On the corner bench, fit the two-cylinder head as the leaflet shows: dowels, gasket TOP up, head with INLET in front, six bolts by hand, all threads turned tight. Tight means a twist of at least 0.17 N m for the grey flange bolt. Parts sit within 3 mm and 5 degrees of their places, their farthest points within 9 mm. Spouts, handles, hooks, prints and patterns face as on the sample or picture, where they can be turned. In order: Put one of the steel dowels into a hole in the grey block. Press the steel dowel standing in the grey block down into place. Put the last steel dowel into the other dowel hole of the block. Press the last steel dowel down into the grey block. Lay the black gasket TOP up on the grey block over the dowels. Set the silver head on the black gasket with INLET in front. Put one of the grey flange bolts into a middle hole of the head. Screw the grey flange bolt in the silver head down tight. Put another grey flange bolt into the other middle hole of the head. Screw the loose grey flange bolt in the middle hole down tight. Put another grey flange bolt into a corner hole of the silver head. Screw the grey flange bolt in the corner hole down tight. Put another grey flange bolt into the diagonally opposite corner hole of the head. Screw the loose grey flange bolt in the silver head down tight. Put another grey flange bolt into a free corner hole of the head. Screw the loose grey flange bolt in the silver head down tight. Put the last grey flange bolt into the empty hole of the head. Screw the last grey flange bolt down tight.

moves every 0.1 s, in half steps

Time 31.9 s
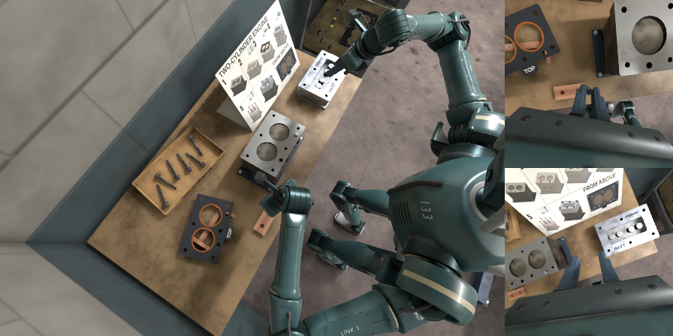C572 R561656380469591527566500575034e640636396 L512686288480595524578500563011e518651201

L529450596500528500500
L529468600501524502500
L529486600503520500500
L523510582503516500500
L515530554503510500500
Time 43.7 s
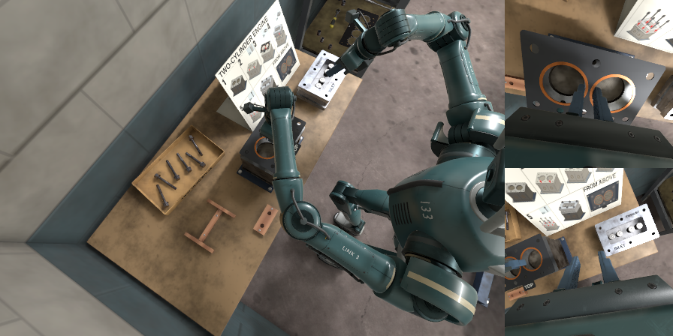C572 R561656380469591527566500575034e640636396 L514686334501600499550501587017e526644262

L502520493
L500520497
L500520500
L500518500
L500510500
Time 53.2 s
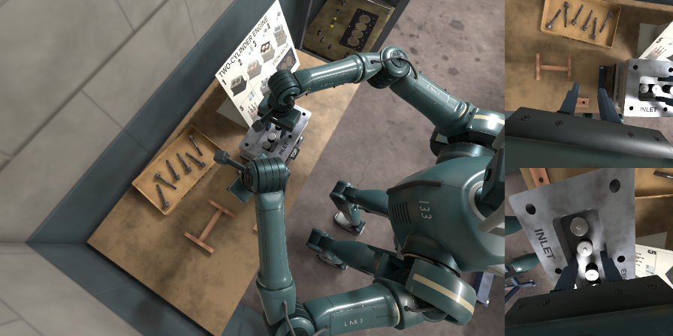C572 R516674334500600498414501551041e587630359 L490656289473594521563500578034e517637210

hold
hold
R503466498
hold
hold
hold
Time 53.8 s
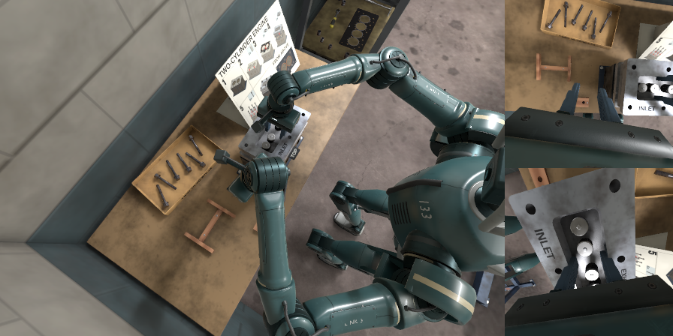C572 R516674334500600498414501551041e587631359 L490656289473594521563500578034e517637210

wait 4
R503468498
R504478499
R504488502
R504494502
R503494500
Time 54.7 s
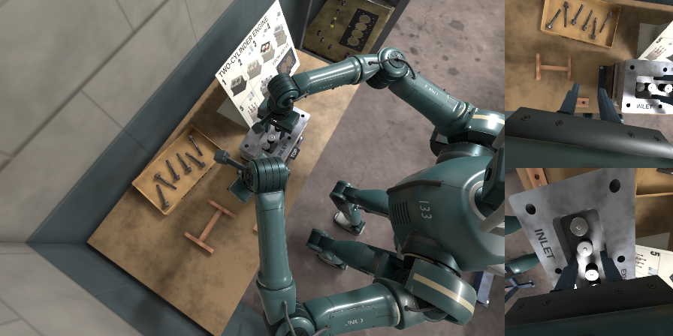C572 R516678335499600498414500551041e588632361 L490656289473594521563500578034e517637210

R502492496
R500490497
R502492499
hold
hold
hold
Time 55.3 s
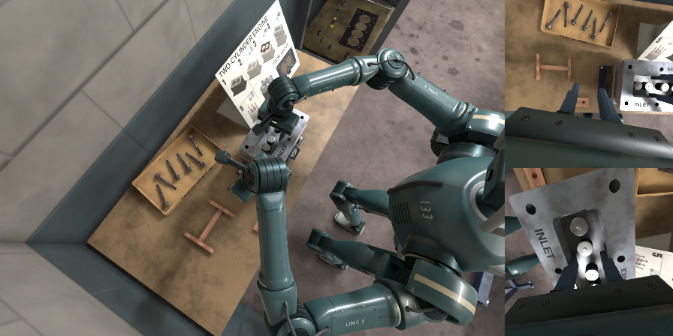C572 R516679335499600498414500551041e587633361 L490656289473594521563500578034e517637210

R500496500500500500490
R500500500500500500490
R500502500500500500488
R500500500
R500470500
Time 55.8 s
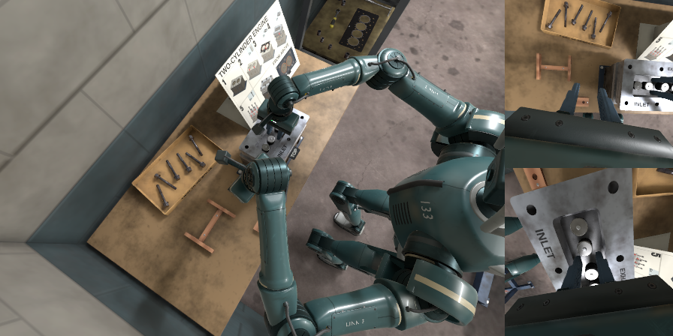C572 R516678335499600498414500552026e587633361 L490656289473594521563500578034e517637210

R505436504500502500500
R524426532501520504500
R543434565498540511500e561460562
R555446584495554516500
R558458589494564519500
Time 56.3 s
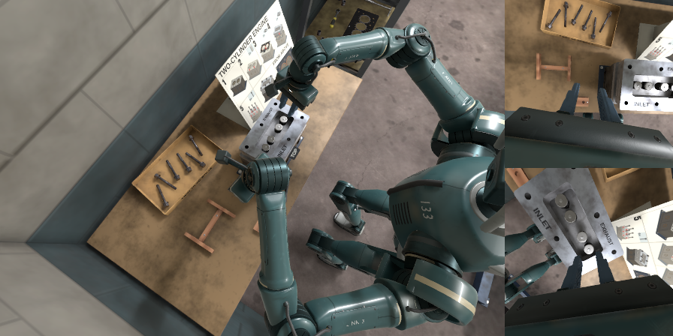C572 R526661350488599498436493577026e599624371 L490656289473594521563500578034e517637210

R559464590491570519500
R561468592487570520500
R559476590487564520500
R556484586487554517500
R544496570488540511500
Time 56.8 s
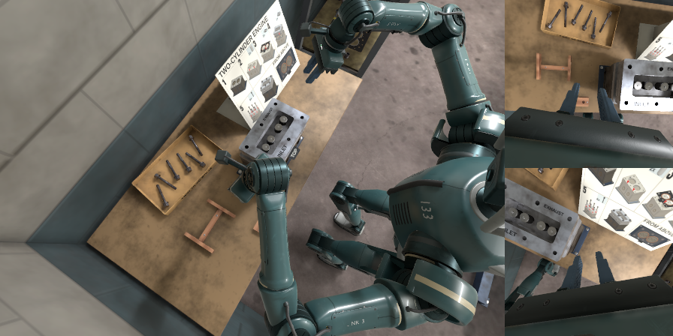C572 R542654374469595500491497600026e626625389 L490656289473594521563500578034e517637210

R531508549492524506500
R518510524497510502500
hold
R500500500500500500500
hold
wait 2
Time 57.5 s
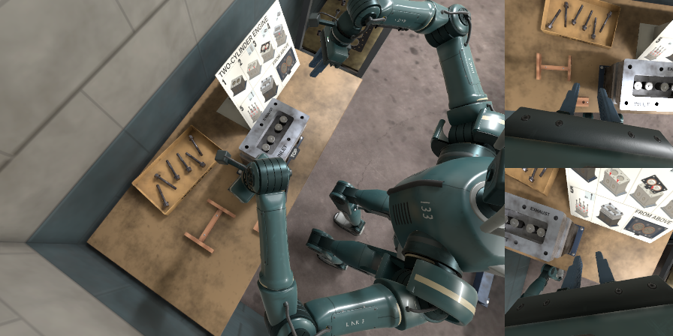C572 R545655379467595500499500600026e633628392 L490656289473594521563500578034e517637210

hold
R499494498e502492499 L500496500
R499482498e502476499 L500482500e500482500
R500464500e502462499 L500464500e500466500
R500454500e499456498 L500454500e500456500
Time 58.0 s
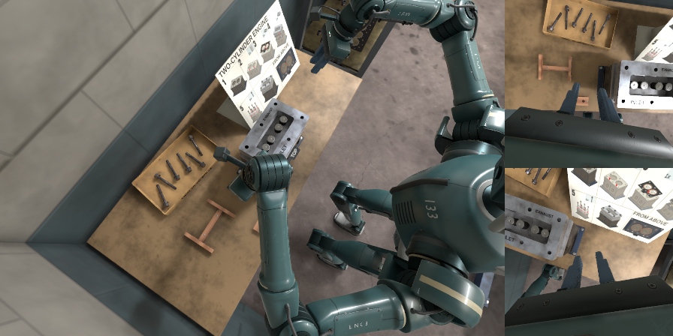C572 R545650379467595500499500600026e633623392 L490650289473594522563500578034e517633211

R500452500e499456498 L500452500e501456502
R500456500e499460498 L500456500e501460502
R500468500e500466500 L500468500e500466500
R500484500e502476503 L500484500e499478496
hold
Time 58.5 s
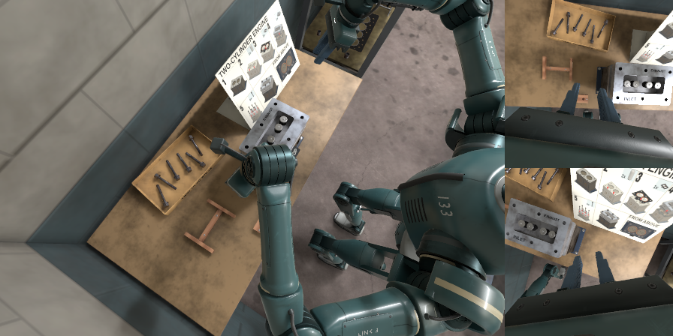C572 R545641379467595500499500600026e633613392 L490642289473594521563500578034e517623211

hold
hold
hold
hold
B506500500
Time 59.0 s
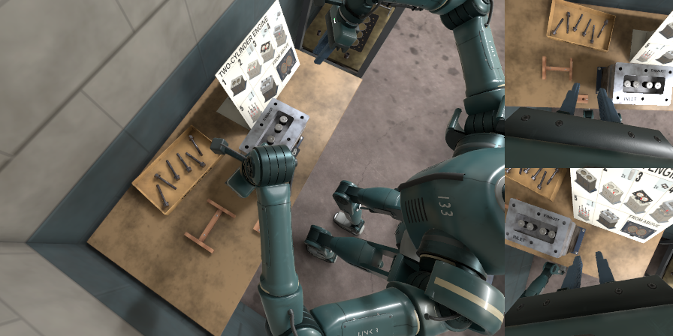C572 R545641379467595500499500600026e633613392 L490642289473594521563500578034e517623210

B518500500
B533500500
B545500500
B553500500
B557500500
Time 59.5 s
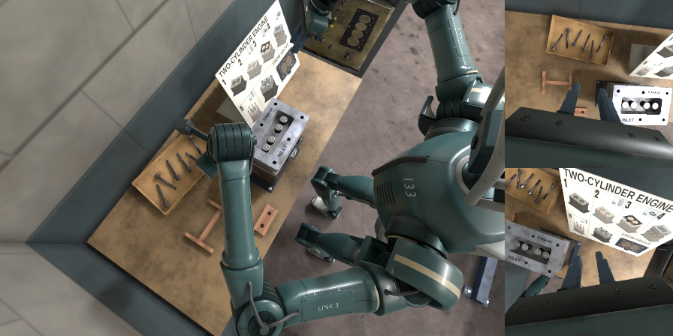C572 R526641390467594500499500600026e617613402 L471642300473594522563500578034e501623220

B557500500
B552500500
B544500500
B532500500
B517500500
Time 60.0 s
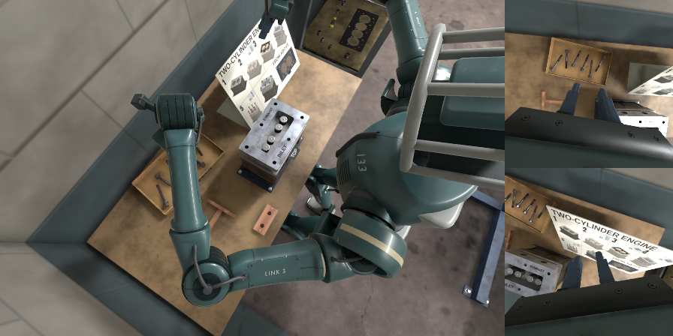C572 R504642403468595500499500600026e594613415 L450642313473594521563500578034e478623234

hold
hold
hold
R498500501
hold
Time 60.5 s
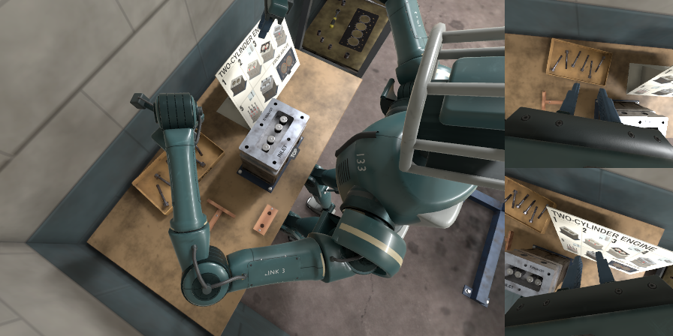C572 R505641403467595500499500600026e593613416 L450642313473594521563500578034e477623234

hold
hold
L494520509500500500492
L487542520
L483570525499500498500
L480590527
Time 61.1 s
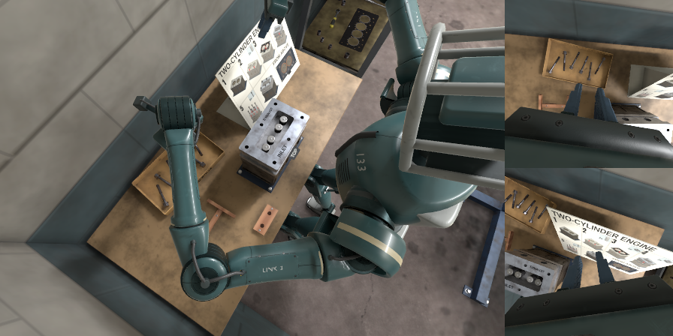C572 R505641403467595500499500600026e593613416 L448651316473594521563500578026e476626236

L480600527499500498500
L482602526498500497500
L483602525
L483602525499500498500
L483602525499500498500
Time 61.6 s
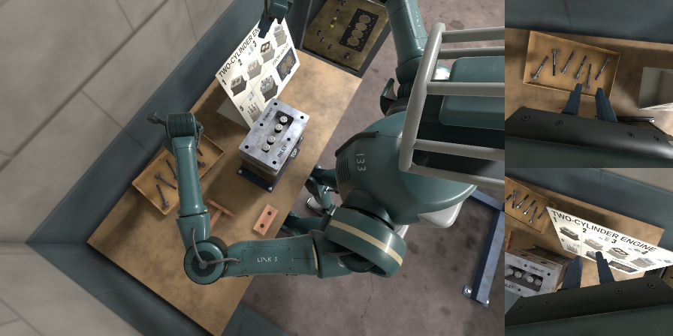C572 R505641403467595500499500600026e593613416 L443679323475595519563501578026e475638241

L483602525499500498500
L484598522
L487590520499500498500
L492574513
L496556508
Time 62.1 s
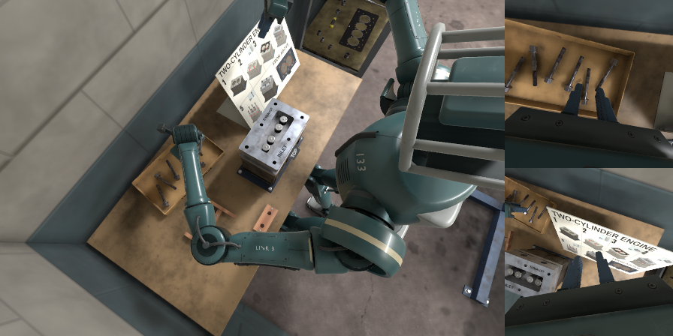C572 R505641403467595500499500600026e593613416 L439705329477596517563501578026e476650248

L497530502
hold
hold
hold
hold
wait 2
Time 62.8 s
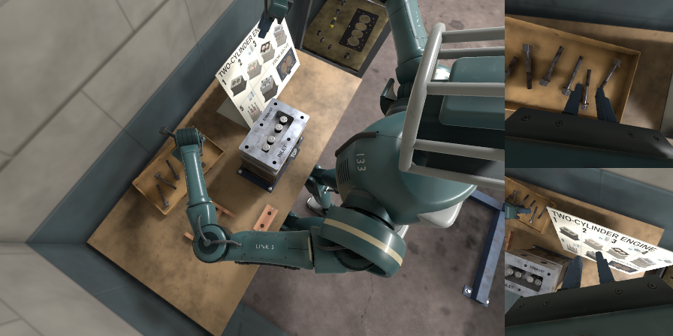C572 R505641403467595500499500600026e593613416 L438709329477596518563501578026e476651249

L494516505502494499500
L487536510502488499500
L487544510502490499500
L490544507502494499500
L495542504
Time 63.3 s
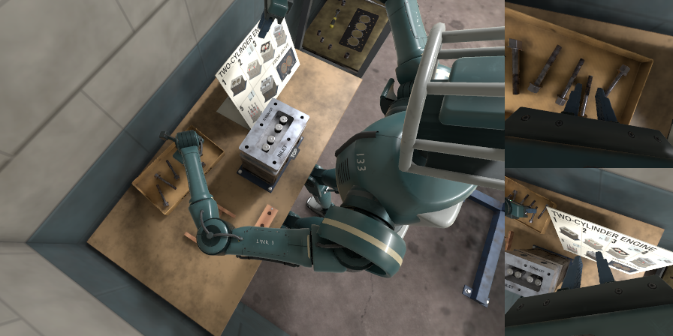C572 R505641403467595500499500600026e593613416 L436718331477596517557499582026e477655253

L500536503
L500520500
hold
hold
L500500500
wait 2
L500500500500500500474
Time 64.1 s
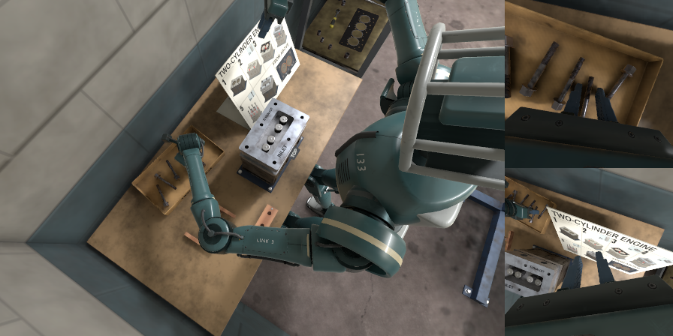C572 R505641403467595500499500600026e593613416 L436722331476596517557499582026e478658253

L500502500
hold
hold
hold
hold
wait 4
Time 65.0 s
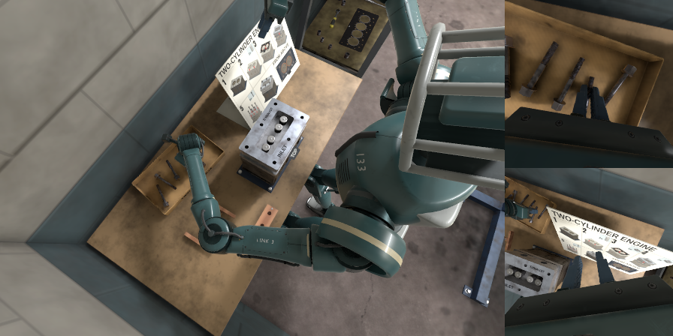C572 R505641403467595500499500600026e593613416 L436722331476596517557499582008e478658253

L500484500
L500454500
L502428499e490462493
L508416497
L516416495
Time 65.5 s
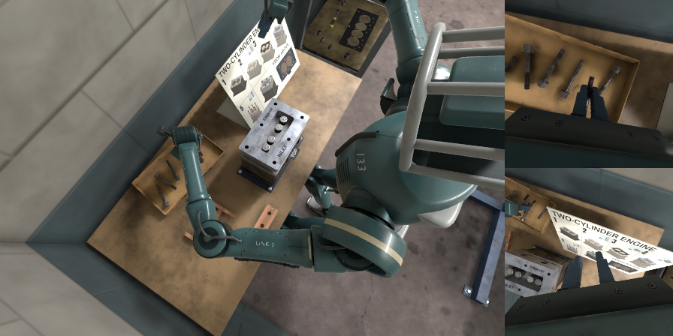C572 R505641403467595500499500600026e593613416 L437706330476596517557499582008e476651251

L522420493
L527426493
L524436492497500500500
L519456496
L509480498500500500500
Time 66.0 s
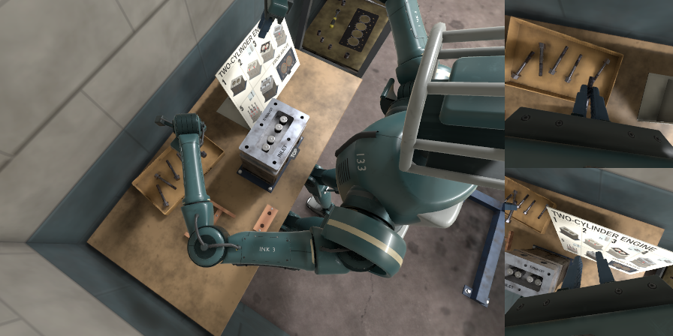C572 R505641403467595500499500600026e593613416 L443690329476596517557500582008e475643248

hold
hold
L500500500
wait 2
R505486474500490503504 L508472497502490493500
R512472442499478506500 L519442496507480485500
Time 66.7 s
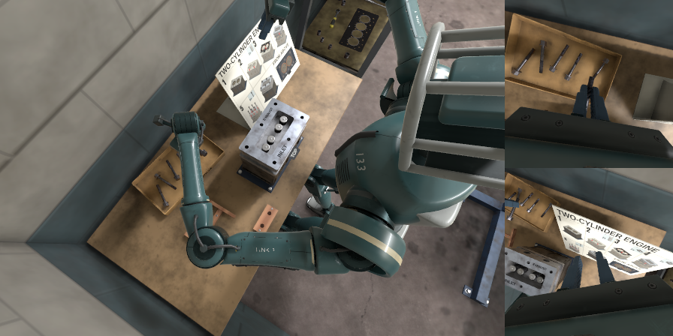C572 R505639399466594498493500600030e593612416 L444686329479596517552496585008e475642247

R517472413499464508500 L542424489511466477500
R519480394498452511500 L563422484512452469500
R520488386499442516500 L577428480511444462500
R520492383498438521500 L588436477510438456500
R519494381499436526500 L597444476507434452500
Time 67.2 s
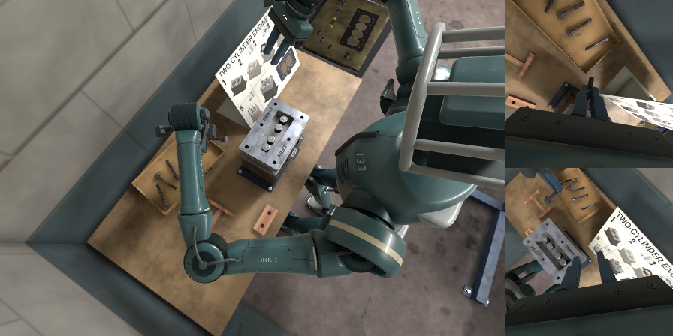C572 R511635369458588478446495584030e594613416 L464666324500597524500476597008e475637242

R519496381501436529500e493510500 L600450474503434450500e503490468
R518498380503440530500e486506498 L603458474498436450500
R516500381503444530500e474508495 L604462476494440452500
R512506389503452528500e467506492 L601468475492448456500
R508512397502464523500 L595478477491456462500
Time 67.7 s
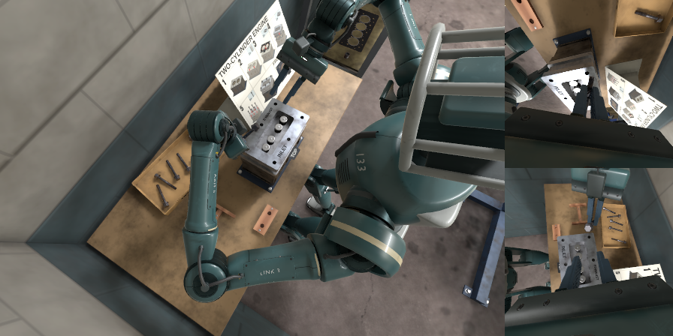C572 R515635337452577458415473546030e589615415 L492656318526592530441491580008e476635233

R497520422501478514500 L579492486493468473500
R487528452499488508500 L557504493494480482500
R489520478 L530506500
L508502501
hold
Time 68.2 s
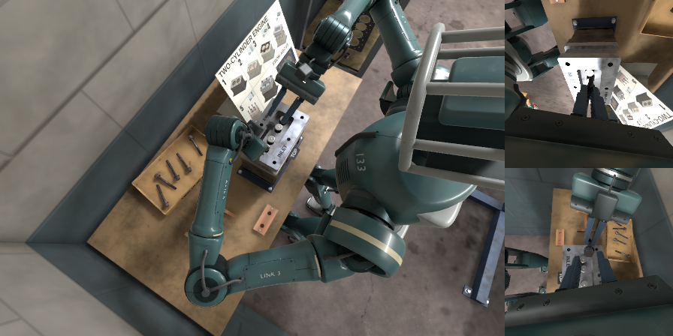C572 R513639327452574453414468539030e582616413 L502656317532590531430500572008e476636231

hold
L500500500
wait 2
R492510493514482512500
R485518486525468521500
R484522485520476517500
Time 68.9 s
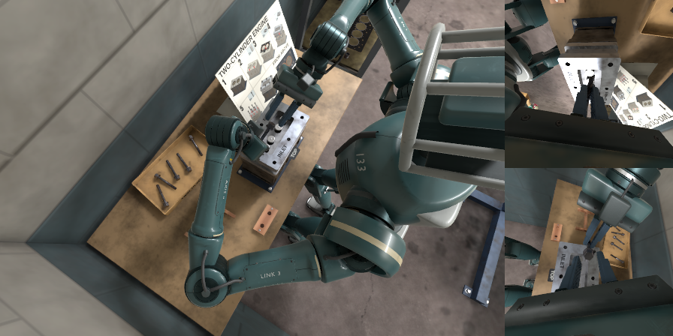C572 R512641326451575455413458525030e579617412 L502656317532590531431500572008e476636231

R488520487509490508500
R494512492
R498504497500498500500
hold
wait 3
R501500502500500500470
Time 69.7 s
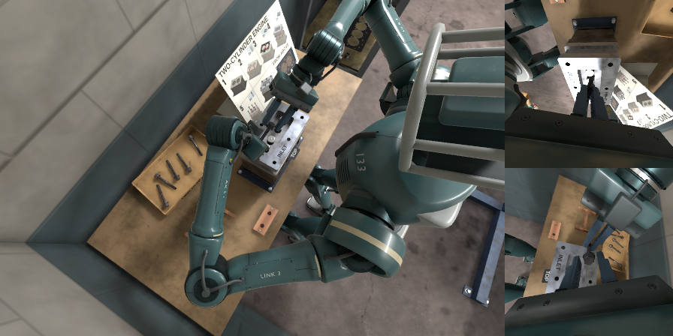C572 R510644324451575455413454519030e576618411 L502656317532590531431500572008e476636231

hold
R500500500
hold
hold
hold
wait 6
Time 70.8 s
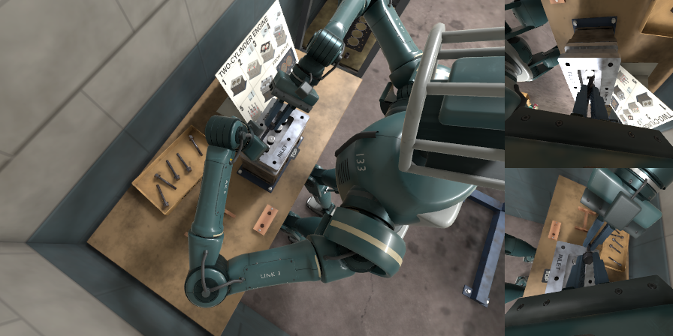C572 R510644324451575455413454519016e577618411 L502656317532590531431500572008e476636231

L500500500500498500517
hold
L500500500500500500500
hold
hold
hold
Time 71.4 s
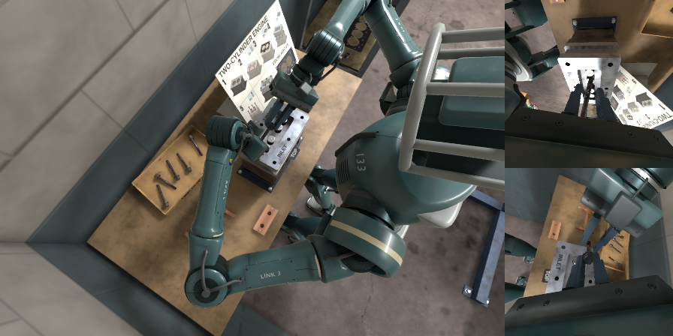C572 R510644324451575455413454519016e577618411 L502656317532590531430500572025e476636231

L496486495
L486462488
L467456485502504503500
L444474489504512509500
R504498502508492501500 L428506496506522515500
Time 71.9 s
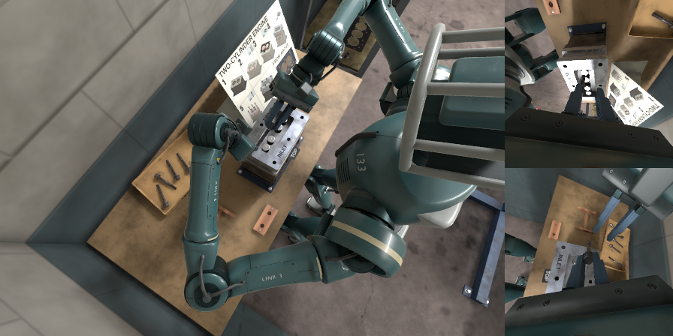C572 R510644324451575455413454518016e577618411 L493649314530590531435495576025e477633230

R511494504522476506500 L419540508509534523500
R516492505537458510500 L416562515511542529500
R520496507547442513500e487478485 L417568516511548534500
R520498507550432510500e483478483 L419570518510554537500
R519500506549430509500e477482479 L420572519509556538500
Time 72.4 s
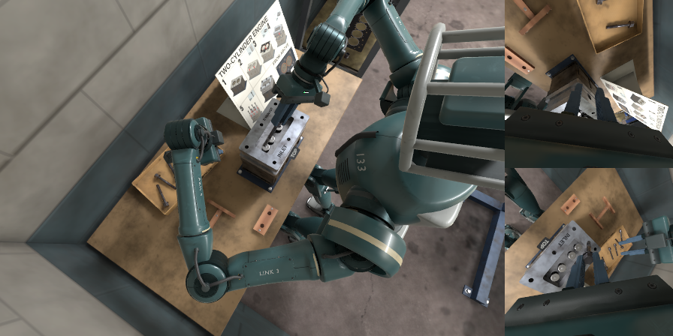C572 R515643326464587466424451457016e573613408 L470666317516595528479475595025e476639233

R518500504546428508500e473486477 L420574519505560541500
R518500504544424505500e473488477 L420572519504562542500
R519500506541422502500e472488476 L421572518503560540500
R519500506537422500500e472492476 L423576517499560538500
R518502504535420497500e471494474 L424576519496558538500
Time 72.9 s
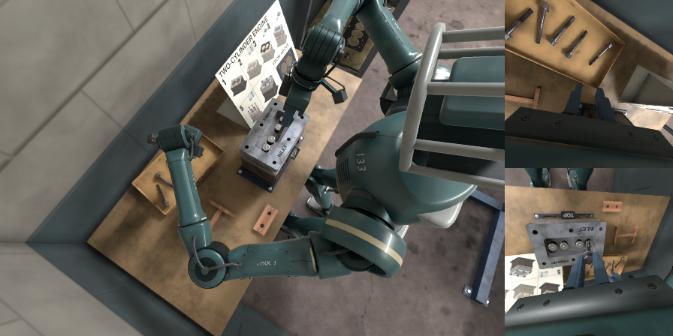C572 R520643327481597482480478404016e566610402 L448686321496597524543479588025e476645238

R521504505531420492500e471496474 L425576520495554534500
R521502505528420491500 L428574521494548529500
R520504503524422489500 L433572517495540526500
R517508503519432489500 L446566515495530521500
R514510502513448490500e492490486 L466556511496520515500
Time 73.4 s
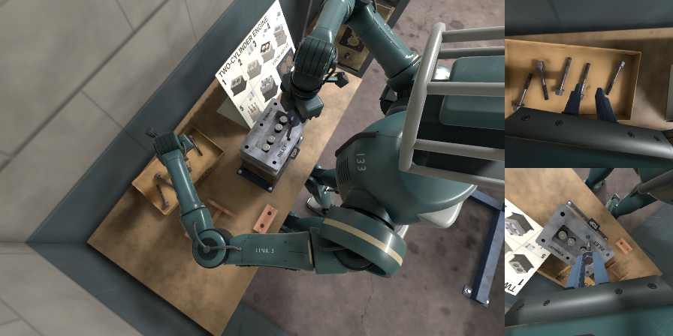C572 R526645328498600498547499412016e558611395 L431706325484596522576498565025e476651247

R510508503507468492500e504478492 L483536507499512508500
Re505486496 L494516502
R500500500500498500500
hold
hold
R500500500500500500500
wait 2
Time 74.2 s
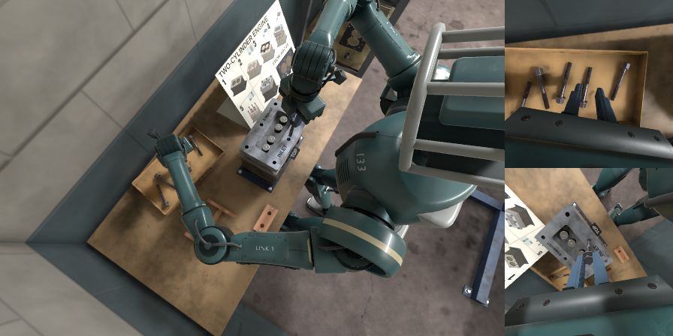C572 R526646329500600500555500417016e559608394 L429709325482596522578500563025e477653248

R502510499
R503518498
R502520499501500502500
R500520500
R501522502
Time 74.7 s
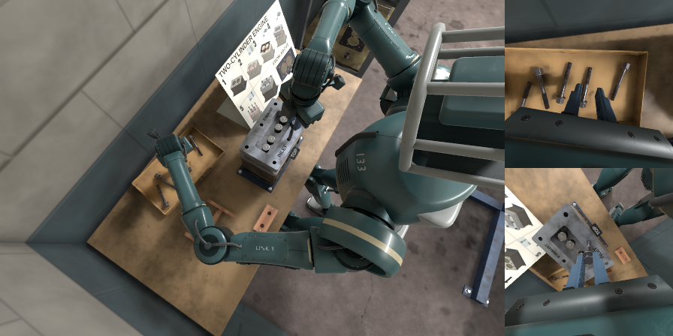C572 R527650328500600501555501417016e558610395 L429709325482596522578500563025e477653248

R501524502500498500500
R500530500500492500500
R500540500500484497500
R501544502502478499500
R501544502500478500500
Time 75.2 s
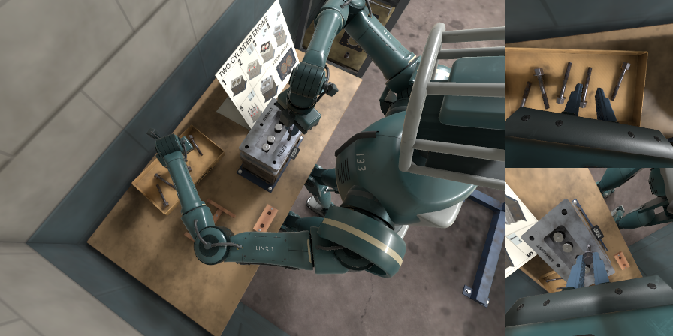C572 R527660328499600500564501423016e557616396 L429709325482596522578500563025e476653248

R503544500500478500500e498524507
R501544502502480499500e496518501
R501538502502488499500
R503530500500496497500
R503516500
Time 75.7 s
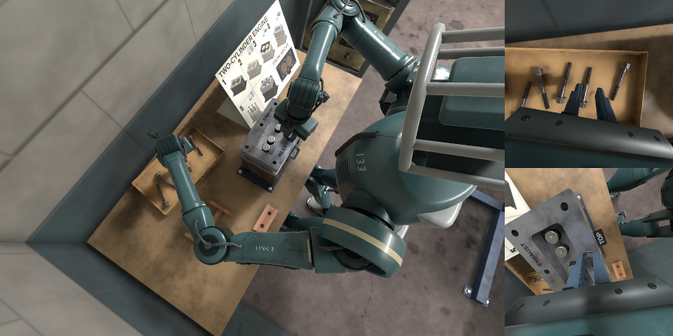C572 R526671328499600499574500433016e556622397 L429709325482596522578500563025e476653248

hold
hold
R502502503503516498500
R501502502502536499500
R501500502502570499500
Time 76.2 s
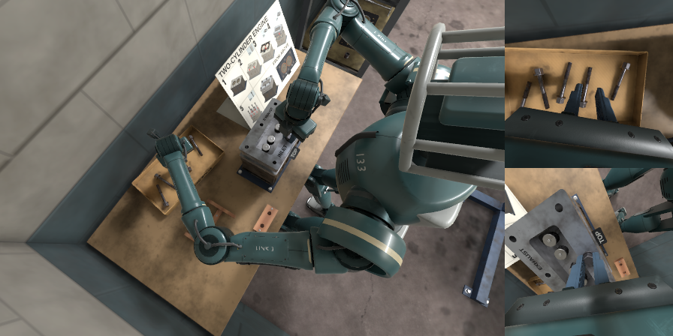C572 R526671328499600500565500424016e556622397 L429709325482596522578500563025e477653248

R500500500500602497500
R500500500500616497500e505474496
R502500499500618497500
R502500499500618497500
R502500499499616498500
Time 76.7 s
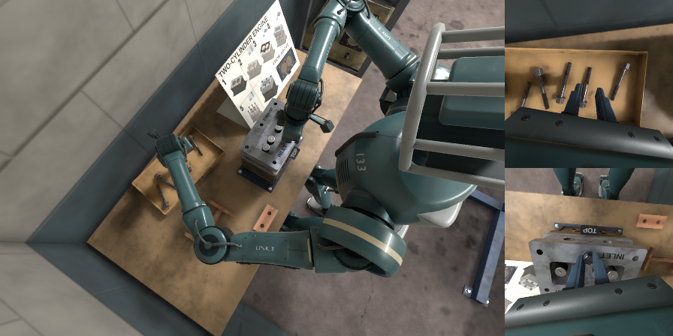C572 R526671328499600501466500406016e558616396 L429709325482596522578500563025e476653248

R500500497499616498500e506472495
R500500497499618498500
R500500497499618498500
R499500496499618498500
R499500496497616500500e510468490
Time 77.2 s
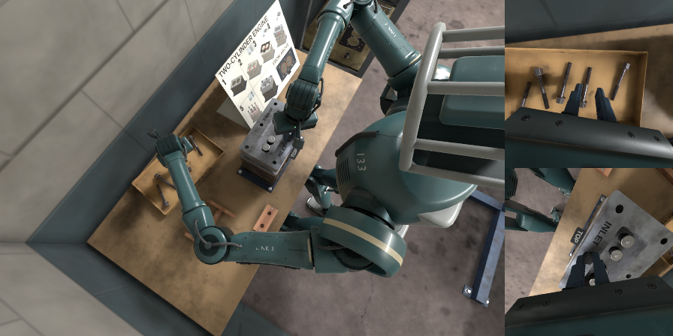C572 R527671329500600501401500489016e560609395 L429709325482596522578500563025e477653248

R499500496498616501500
R499500496498618501500
R498500497498618501500
R496500495500616500500
R496500495498618501500e511462482
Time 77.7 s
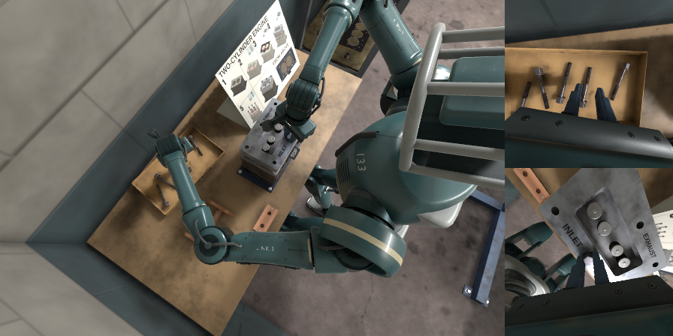C572 R527671328500600501447500585016e562600392 L429709325482596522578500563025e477653248

R498500497498618501500
R496500498500616500500
R496500498500616500500
R496500498501618502500
R496500498501618502500e515456467
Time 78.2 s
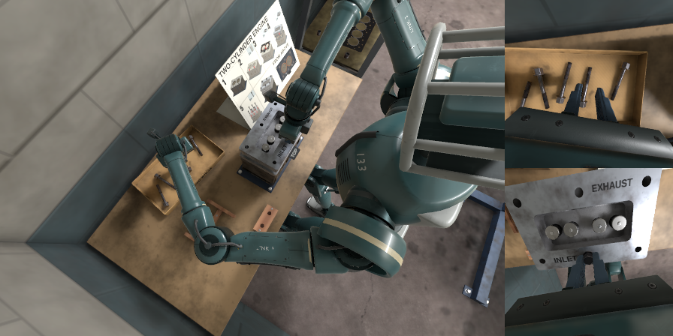C572 R527671328500600500553500585016e566590386 L429709325482596522578500563025e477653248

R497500500500618500500
R497500500500618500500
R497500500502608499500
R497500500502566499500
R498500501500524500500
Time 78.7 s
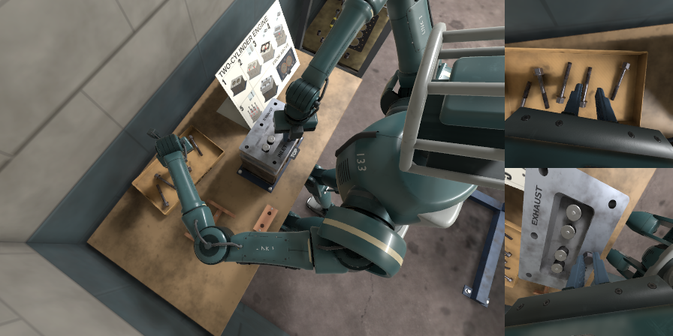C572 R527671328500600500600500505016e570580378 L429709325482596522578500563025e477653248

hold
hold
R498502501502484499510
R498502501502462499500
R498502501500430500500
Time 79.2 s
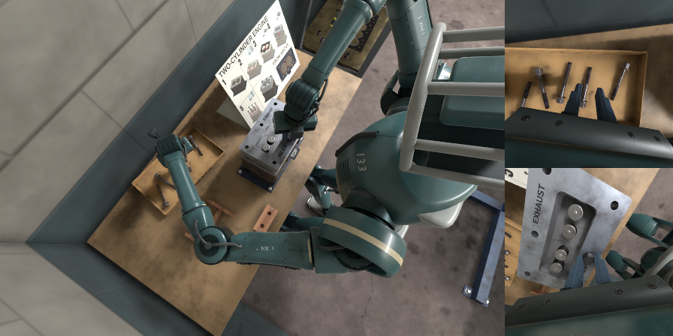C572 R527671328500600500599500516024e569582379 L429709325482596522578500563025e477653248

R500500500500402500500
R502498499500390500500e487534530
R500500500500388500500
R500500500500388500500
R500500500498388501500
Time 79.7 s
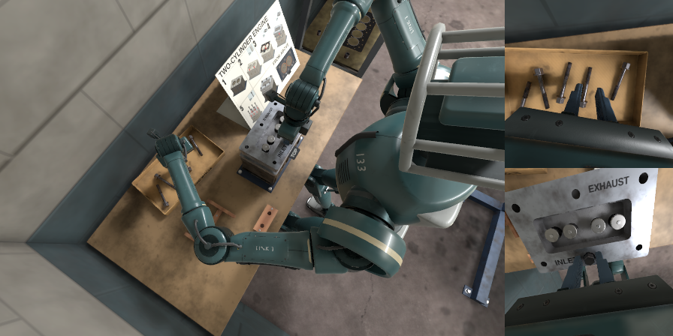C572 R527671328500600501538499592026e565592387 L429709325482596522578500563025e476653248

R500500500498388501500e490532520
R500500500500388500500
R500500500500388500500
R500500500500388500500
R500500500500386500500e491528512
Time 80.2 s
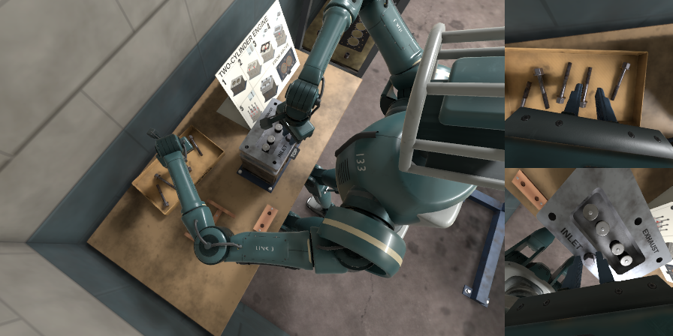C572 R526671328500600500437500578026e562601392 L429709325482596522578500563025e476653248

R500500500500388500500
R500500500500388500500
R500502500500388500500
R500502500500388500500e493526510
R500500500500388500500
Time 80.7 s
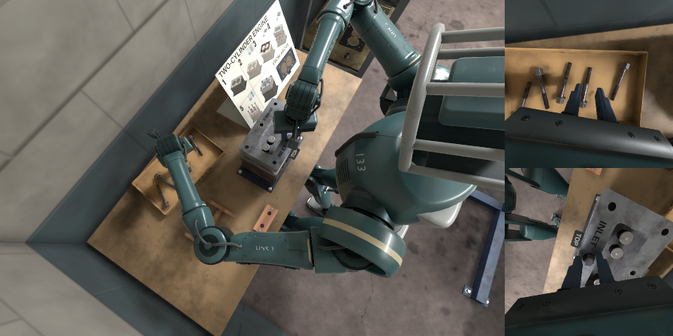C572 R526671328500600501402500482026e559609395 L429709325482596522578500563025e476653248

R500500500500388500500
R500500500500388500500e494524505
R500500500500388500500
R500500500500388500500
R500500500500388500500e494520502
